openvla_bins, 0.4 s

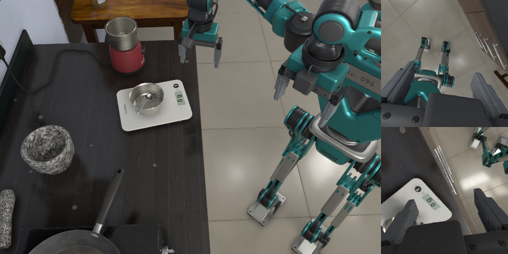R 28 -203 1024, 1 59 81, 98 17 -14, 94. L 228 -44 695, 1 59 81, -73 -54 41, 94. Camera 842, -1 -59 -81

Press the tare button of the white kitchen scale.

done
